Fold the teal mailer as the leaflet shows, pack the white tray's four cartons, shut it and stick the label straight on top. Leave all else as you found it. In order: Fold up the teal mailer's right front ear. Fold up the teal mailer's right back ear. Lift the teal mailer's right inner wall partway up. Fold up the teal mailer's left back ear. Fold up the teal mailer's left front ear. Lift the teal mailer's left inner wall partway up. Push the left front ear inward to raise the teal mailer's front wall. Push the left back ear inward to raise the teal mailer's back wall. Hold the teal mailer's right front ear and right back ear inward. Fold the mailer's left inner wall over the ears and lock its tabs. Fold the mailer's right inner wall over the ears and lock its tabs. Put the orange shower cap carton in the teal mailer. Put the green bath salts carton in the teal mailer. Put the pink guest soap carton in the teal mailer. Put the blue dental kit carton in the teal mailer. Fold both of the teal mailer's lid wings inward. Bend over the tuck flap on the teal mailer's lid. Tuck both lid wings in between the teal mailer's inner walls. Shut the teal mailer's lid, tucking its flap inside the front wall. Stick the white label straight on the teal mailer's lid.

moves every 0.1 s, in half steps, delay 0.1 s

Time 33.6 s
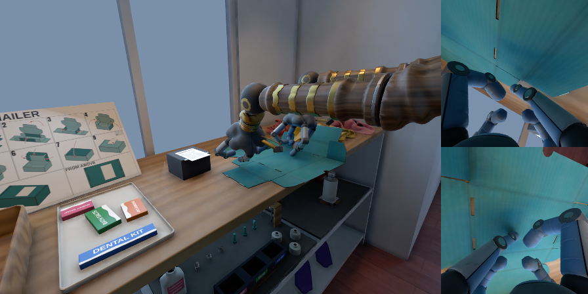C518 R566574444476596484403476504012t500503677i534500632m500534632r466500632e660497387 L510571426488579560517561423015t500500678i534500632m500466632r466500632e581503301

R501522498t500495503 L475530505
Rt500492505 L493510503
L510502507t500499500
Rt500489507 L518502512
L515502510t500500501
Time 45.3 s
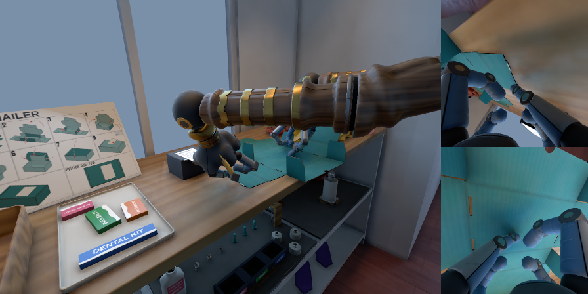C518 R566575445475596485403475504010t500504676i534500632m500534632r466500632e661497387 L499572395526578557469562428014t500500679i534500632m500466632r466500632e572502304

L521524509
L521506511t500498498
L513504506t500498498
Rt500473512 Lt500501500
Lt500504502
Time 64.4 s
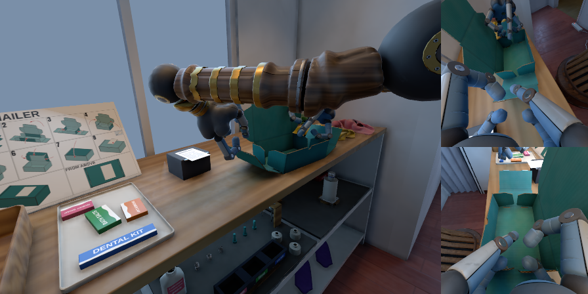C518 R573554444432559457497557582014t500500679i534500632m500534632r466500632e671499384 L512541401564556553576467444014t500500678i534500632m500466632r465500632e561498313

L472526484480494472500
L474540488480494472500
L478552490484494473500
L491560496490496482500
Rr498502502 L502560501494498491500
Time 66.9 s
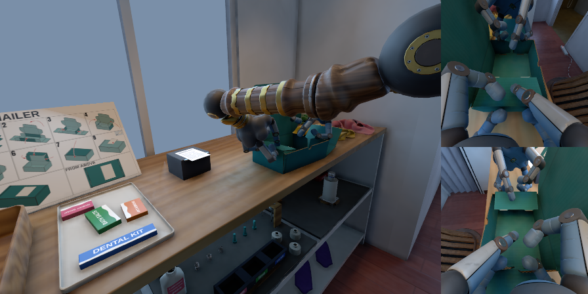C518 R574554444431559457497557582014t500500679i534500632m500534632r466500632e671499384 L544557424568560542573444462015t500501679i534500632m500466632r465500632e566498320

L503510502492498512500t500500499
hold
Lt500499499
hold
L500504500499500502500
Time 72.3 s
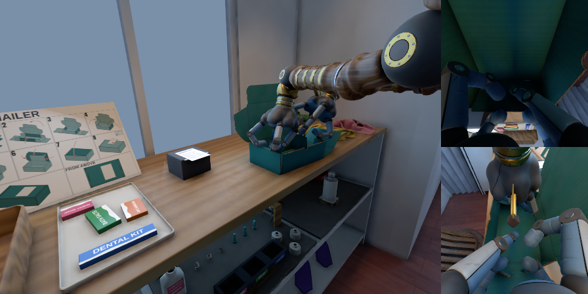C518 R575552445431558456497558582017t500500679i534500632m498537634r462504636e671499384 L538568421470594481594525476012t500497677i534500632m499465632r465500631e575496331

R563462524m502498498r503497497 L495516492495500508500t500496497r501500502
R574458529m503497498r504495495 L494518491495500508500t500497498m501501501
R577458531498500503500 L494518491495500508500
R582470539497498505500r502498498 L494520491496500507500m502502501r501501502
R585486546497498505500 L492520490496500507500t500498499
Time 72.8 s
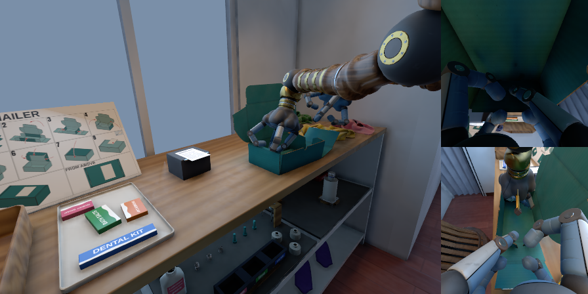C518 R595541453429556456496558581015t500500679i534500632m500535632r465500632e675500384 L537568421463590476591531475013t500497677i534500632m499465632r465499632e575495334

R583500552494498506500 L492522490497500505500r502502502
R579516551493498507500 L494522491498502503500t500499500m502502500
R566544545495498508500 L494522491t500499500m503502500
R547568533495500508500 Lt500501500r503503502
R521572516496500507500
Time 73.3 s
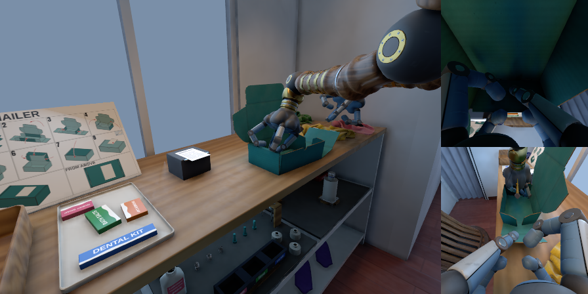C518 R616546467425547453490562578015t500500679i534500632m500534632r465500632e676497396 L537569421458587475590535473012t500497677i534500632m500466632r465499632e576495335

R499564502498500503500 Lt500501500
R495538497 L495522490
R498512496
Lr504503501
Lt500501501
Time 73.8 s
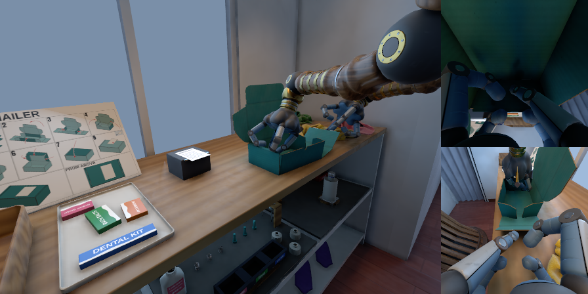C518 R617557468424543452488563576015t500500679i534500632m500534632r465500632e676494403 L537569421458587475590535473013t500498677i534500632m500466632r465499632e576495335

hold
Lt500502501
R497500498 Lt500502501
R496500499 Lr505503501
Lt500502502m502500501
Lr505504501
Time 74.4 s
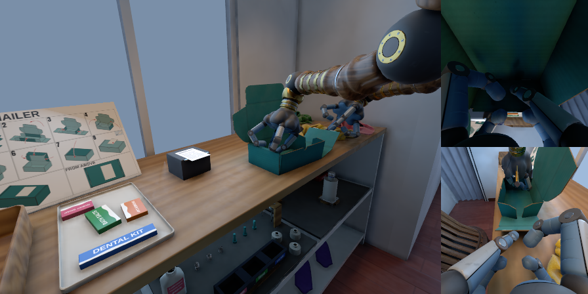C518 R616557468424544452488563577015t500500679i534500632m500534632r465500632e676494403 L537569421458587475590535473013t500499678i534500632m500466632r465500632e576495335

Lt500502501
hold
L497524491499498497500
L497526491498498496500t500501500
L497528491498500496500m501499502
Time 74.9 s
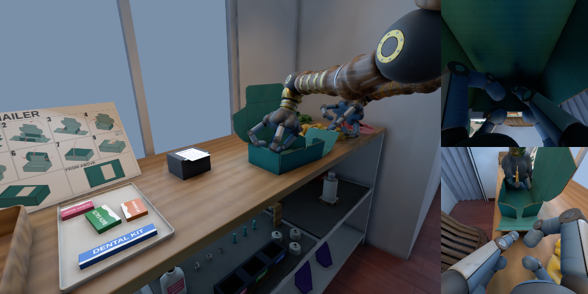C518 R616557468424544452488563577015t500500679i534500632m500534632r465500632e676494403 L536569420459587474590535473015t500501679i534500632m501467631r465500632e575495336

L497530491
L497532491t500499500r505503501
Lm502499503
Lm502499504
L494530491501498496500
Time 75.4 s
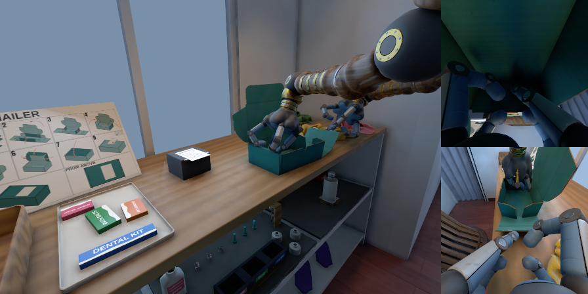C518 R616557468424544452488563577015t500500679i534500632m500534632r465500632e676494403 L537569420458587473590534472015t500500679i534500632m500466631r465500632e575494337

Lt500501500
R493484500502498497500
R483450503508498488500 Lt500500499m502499505r506503501
R464440496510498485500
R439458477508498488500
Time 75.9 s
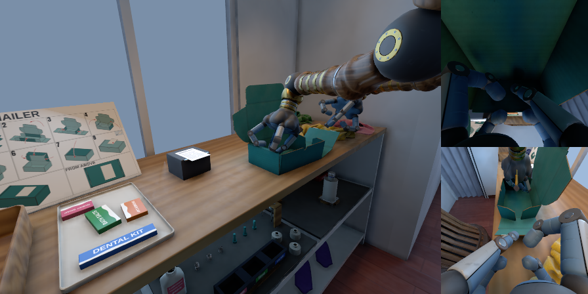C518 R614550469427550454491561579015t500500679i534500632m500534632r465500632e675495401 L536569420458587473590535473016t500501679i534500632m500466631r465500632e575494337

R420480465504500493500 L497530491m502499506
R412494459502500497500
R414510456 Lt500498500
R420528455500500500500
R427544455 Lt500497499r507503501
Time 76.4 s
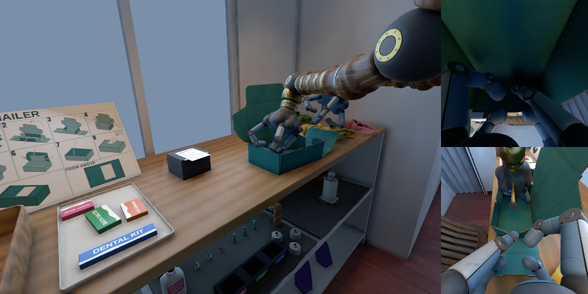C518 R593547458431556454494558581015t500500679i534500632m500534632r465500632e672497392 L536569420458587473590535473015t500501679i534500632m500466631r465500632e575494337

R435558457 Lm502498506
R441562462 Lt500498499r507503500
R448558466
R456548472
R463534473 Lr507504500
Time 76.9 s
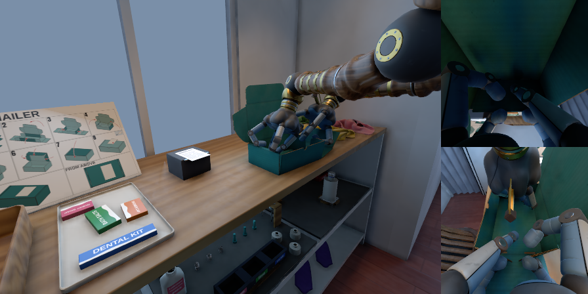C518 R576562448431556454493559581015t500500679i534500632m500534632r465500632e669498390 L537569420458587473590535472015t500500679i534500632m500466632r465500633e575494337

R473520483
R488510492 Lt500499499r507504499
R510494507
R535474523 Lt500498498
R550452533
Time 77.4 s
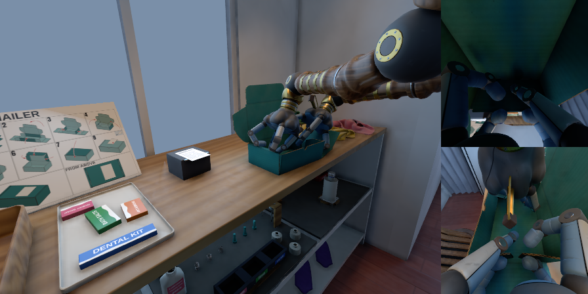C518 R574563446431556455494559581015t500500679i534500632m500534632r465500632e668498389 L537569420458587473590535472015t500501679i534500632m500466632r465500633e575494337

R550432533 Lm501498506
R540428526 Lt500497498
R528436519 Lt500496498
R518458512 Lr507504499
R507482504
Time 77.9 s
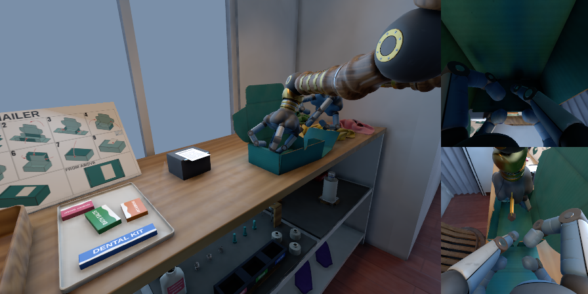C518 R585546454430556455495558581015t500500679i534500632m500534632r465500632e671498388 L537569420458587473590535472015t500501679i534500632m500466632r465500632e575494337

hold
hold
Lr506504499
Rm500493502r507500502
hold
Rm500507507r493500507
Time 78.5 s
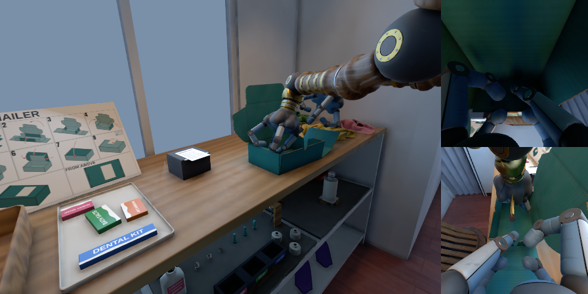C518 R586544454430556455494559581013t500500679i534500632m500533633r467500633e671498389 L537569420458587473590535472015t500500679i534500632m500466632r466500632e575494337

Rm500510508r490500508 Lt500496499
Rm500510508r490500508 Lr506504499
Rm500511507r489500507
Rm500511506r489500506 Lm501498506
Rm500512506r488500506
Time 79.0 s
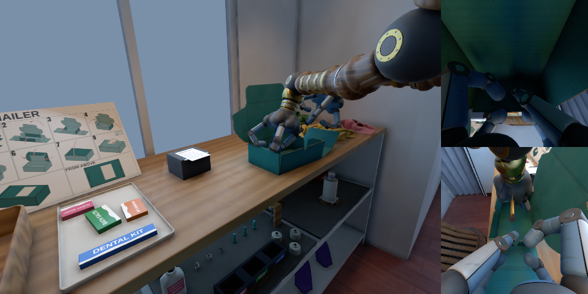C518 R586544454430556455494559581021t500500679i534500632m500541643r459500644e671498389 L537569420458587473589535472013t500499679i534500632m500466632r466500632e575494337

Rm500512505r488500505 Lt500497498
Rm500511505r489500505 Lt500498499
Rm500509504r491500504 Lt500499499
Rm500507504r494500504 Lt500498498
Rm500505504r495500504 Lt500500499m502498507
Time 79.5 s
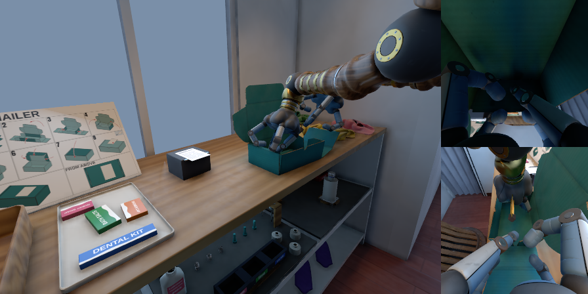C518 R586544454430556455494559581039t500500679i534500632m500558652r441500652e671498389 L537569420458587473589535472013t500499679i534500632m500466632r466500632e575494337

R497502501498500503500m500504504r496500504 Lt500498498
R497504501493500510500m500504504r496500504 L494530491498498496500
R498504499490500515500m500504504r495500504 L495528490
R498502499489502517500m500505504r495500504 L493528488499498497500
R497502501488502518500m500505503r495500503 L493526488498498499500t500496498m502498506r505504499
